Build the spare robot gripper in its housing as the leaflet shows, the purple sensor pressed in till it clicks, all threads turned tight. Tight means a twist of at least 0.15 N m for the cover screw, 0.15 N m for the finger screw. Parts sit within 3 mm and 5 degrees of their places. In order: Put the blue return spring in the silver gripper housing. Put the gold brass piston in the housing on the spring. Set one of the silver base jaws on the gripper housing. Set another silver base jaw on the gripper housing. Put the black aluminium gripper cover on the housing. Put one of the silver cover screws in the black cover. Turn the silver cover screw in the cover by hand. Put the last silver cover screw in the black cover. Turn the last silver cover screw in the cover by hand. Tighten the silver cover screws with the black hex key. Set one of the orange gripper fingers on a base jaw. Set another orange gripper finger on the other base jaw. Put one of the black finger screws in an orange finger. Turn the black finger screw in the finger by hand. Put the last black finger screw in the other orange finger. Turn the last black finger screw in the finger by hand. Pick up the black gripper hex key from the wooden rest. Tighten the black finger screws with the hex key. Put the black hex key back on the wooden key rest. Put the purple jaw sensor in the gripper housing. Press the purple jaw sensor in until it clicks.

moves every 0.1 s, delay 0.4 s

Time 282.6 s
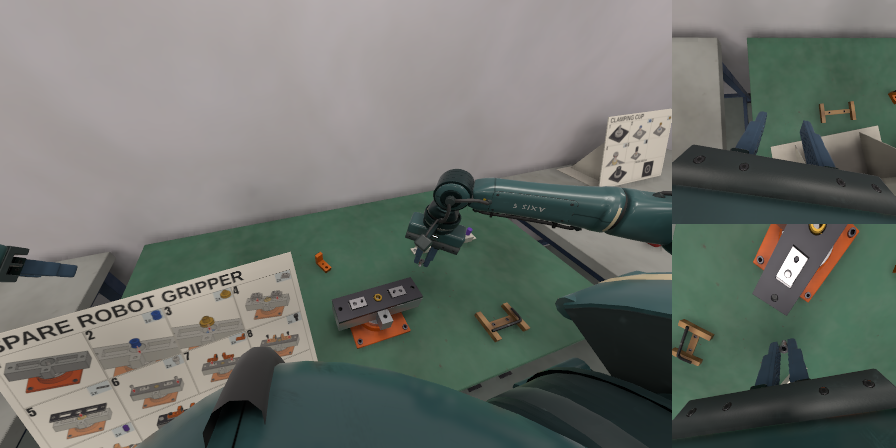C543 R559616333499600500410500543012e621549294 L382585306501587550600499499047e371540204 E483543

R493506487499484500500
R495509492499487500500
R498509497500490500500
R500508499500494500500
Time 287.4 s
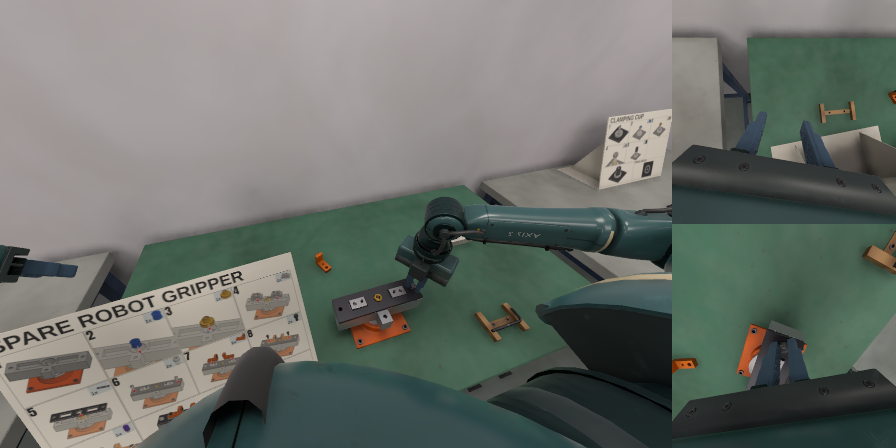C543 R552622321500600499564499423012e620554294 L382585306501587550600499499047e371540204 E483543

hold
R500501500500502500500
hold
hold
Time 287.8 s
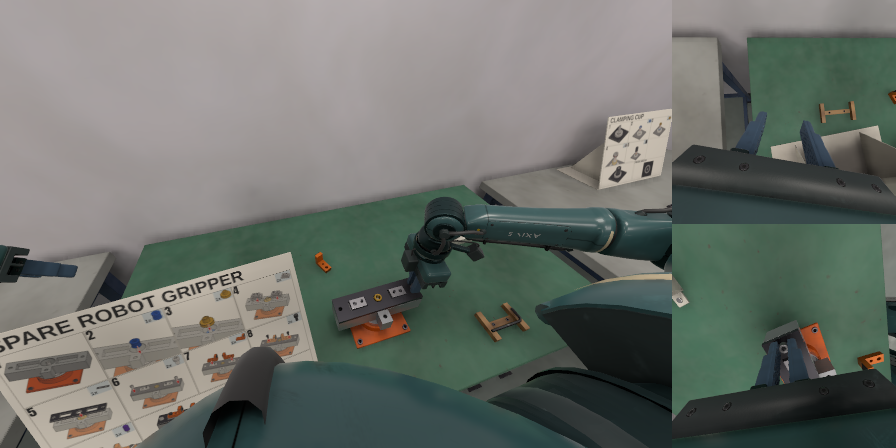C543 R552622321500600500494500400012e620554294 L382585306501587550600499500047e371540204 E483543

R500501500500476500510
R500501500500453500507
R500501500500444500500
R500500500500444500500
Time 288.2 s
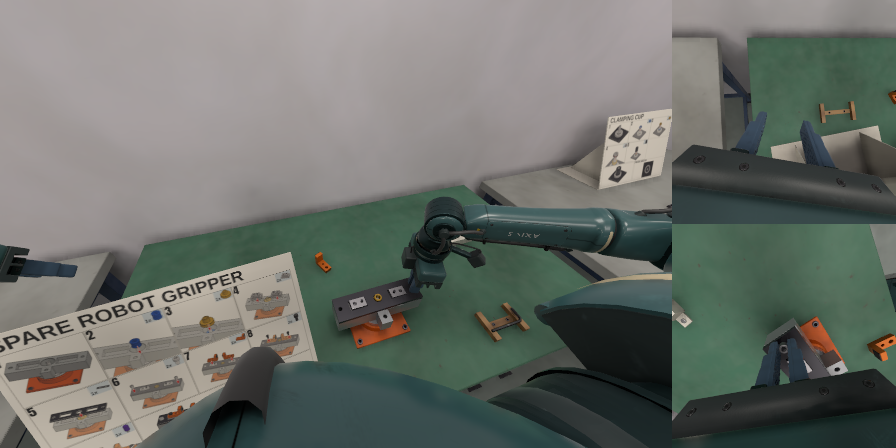C543 R552622321500600499490500401012e620554294 L382585306501587550600499500047e371540204 E483543

R500500500501444500500
R500500500501444500500
R501500500500444500500e500496501
R500499500500444500500
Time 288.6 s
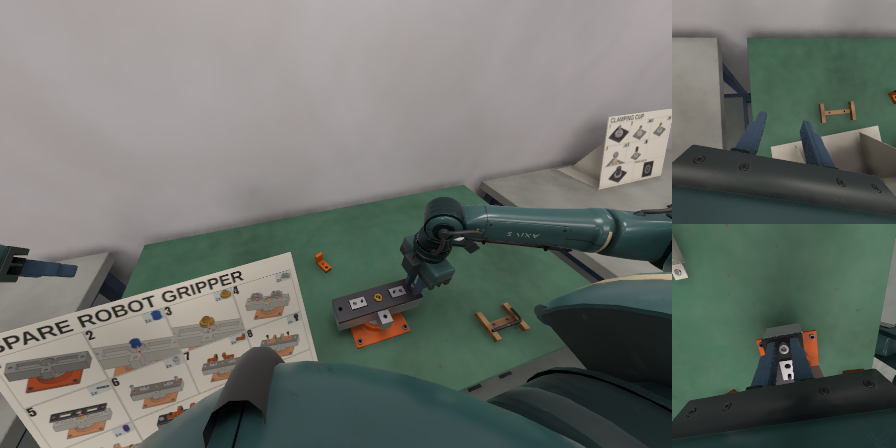C543 R552622321501600499543499410019e620554294 L382585306501587550600499499047e371540204 E483543

R500499501501444500500
R500500500500444501500
R500500500500444500500
R500500500501444500500
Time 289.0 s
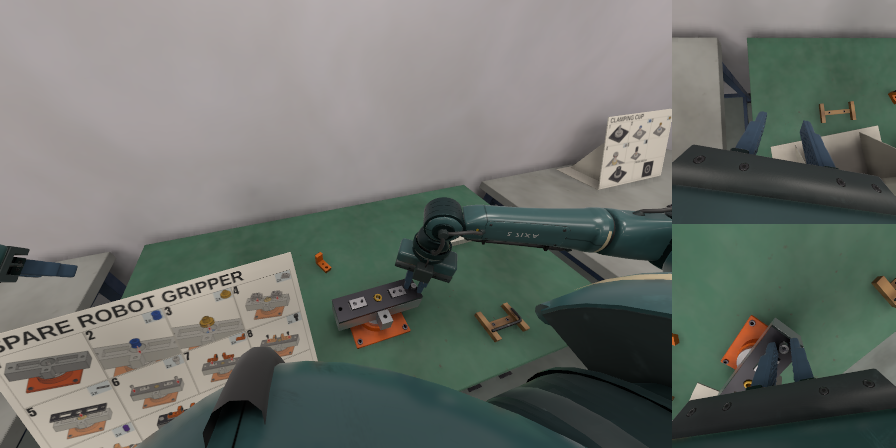C543 R553623321501600499598499481019e620553294 L382585306501587550600499499047e371540204 E483543

R500500500500444500500
R501500500500444500500e500496501
R500500500500444500500
R500500500500444500500
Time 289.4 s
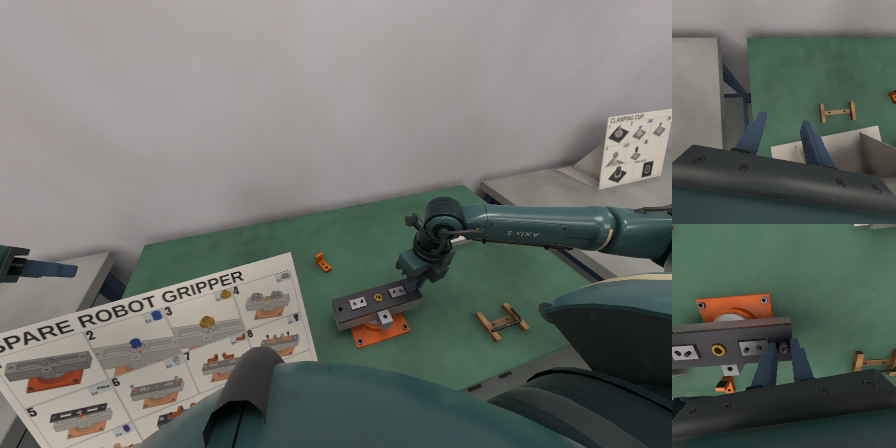C543 R552622321501600499580500560019e620553294 L382585306501587550600499499047e371540204 E483543

R500500500500444500500
R500500500500444500500
R500500500500444500500
R500500500500444500500
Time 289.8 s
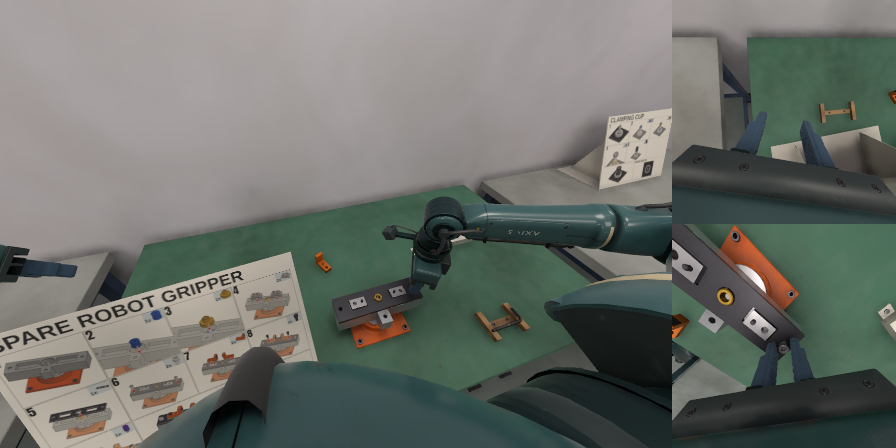C543 R553622321501600499509501600019e619552295 L382585306501587550600499500047e371540204 E483543

R500500500500444501500
R500500500500444501500e501495500
R500500500500444500500
R500500500501444500500
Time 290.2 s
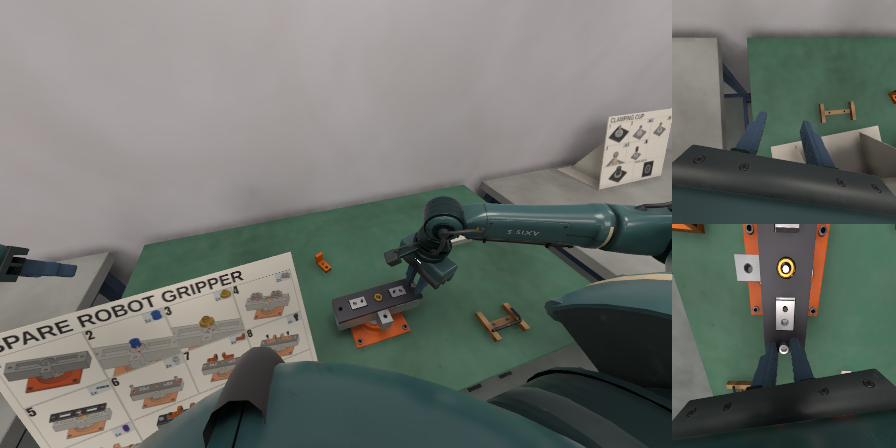C543 R553622321501600499432501574019e619552295 L382585306501587550600499500047e371540204 E483543

R500501500501444500500
R500500500500444500500
R500500500500444500500
R500500500500452500481
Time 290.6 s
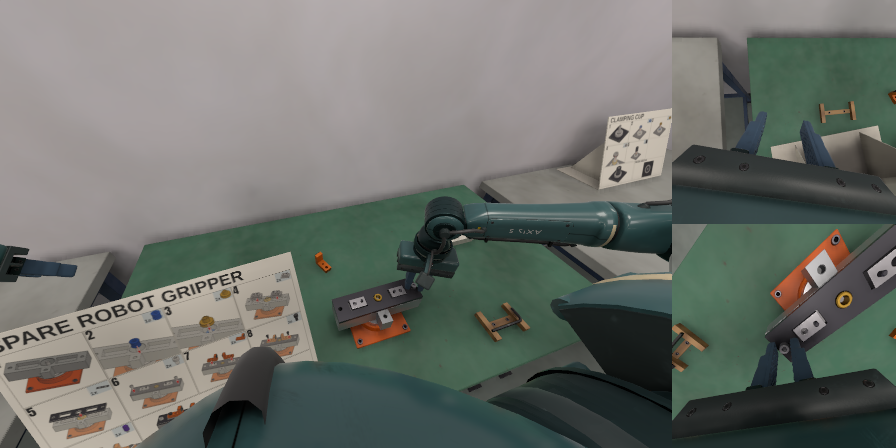C543 R552622321501600499400501499019e620550295 L382585306501587550600499500047e371540204 E483543

R500500500500491500500
R500500500500532500500e499498501
R500500500500552500500
R500500500500556499500
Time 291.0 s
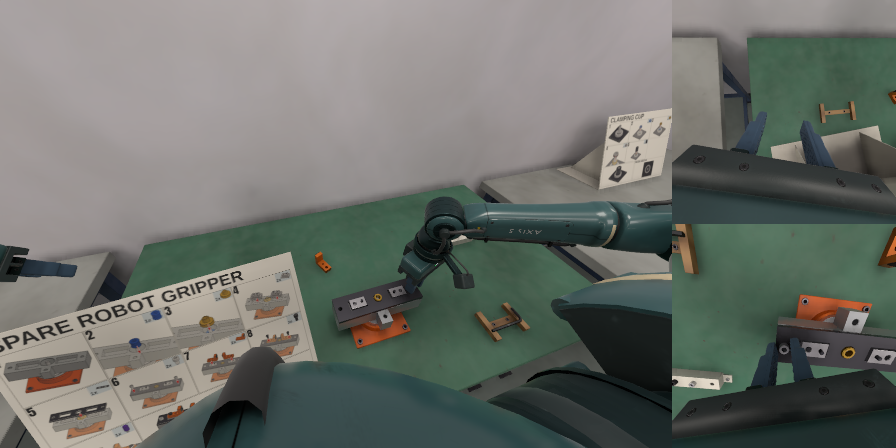C543 R552622321500600499426500433019e620550295 L382585306501587550600499499047e371540204 E483543

R500500500500556500500
R500500500500556500500
R500500500499556500500
R500500500499556500500
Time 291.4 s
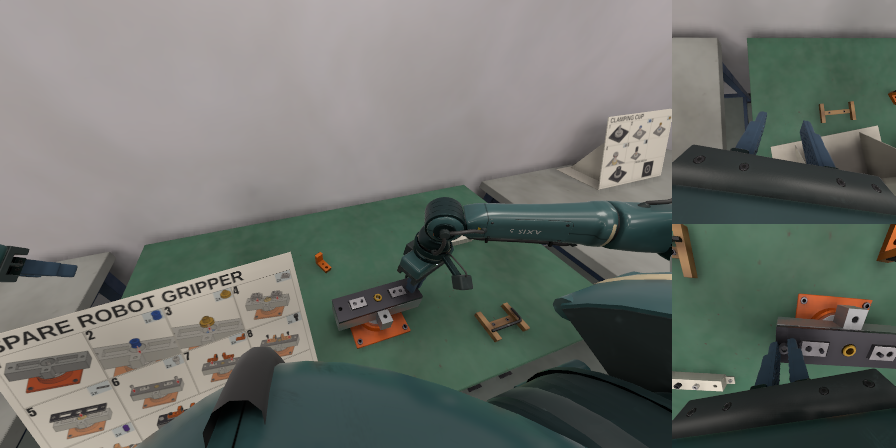C543 R552622321500600499412500453012e620550295 L382585306501587550600499499047e371540204 E483543

R500500500500556500500e500500500
R500500500500556500500
R500500500500556500500
R500500500500556500500
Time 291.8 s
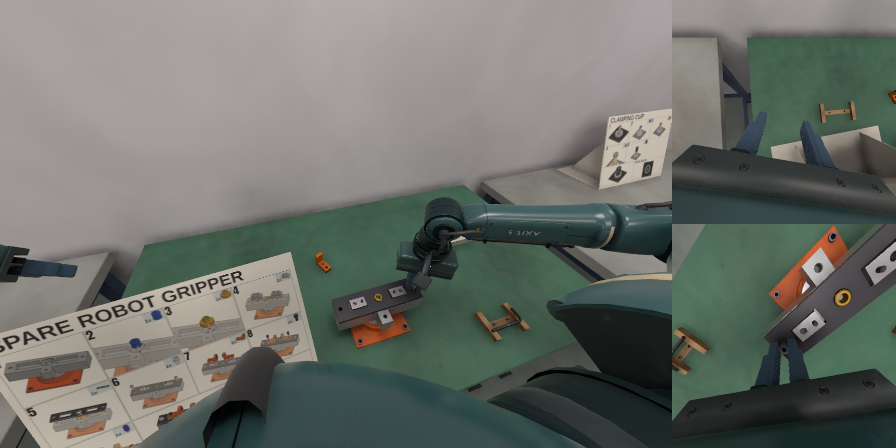C543 R552622321501600499410501543012e620552295 L382585306501587550600499499047e371540204 E483543

R500500500500556500500
R500500500499556500500e500497501
R500499500499556500500
R500499500500556500500
